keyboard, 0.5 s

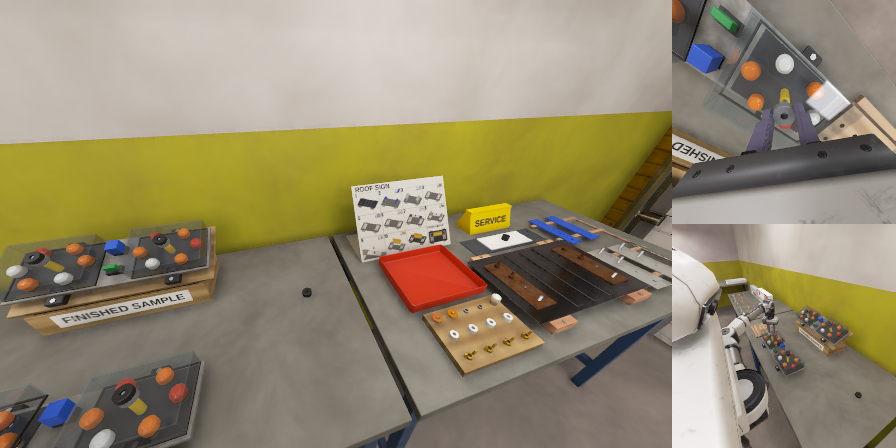R -637 454 104, 0 100 1, -36 0 -93, 29. Base. Camera 582, 0 53 85, 100 0 0

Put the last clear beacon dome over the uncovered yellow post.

> f9 x8
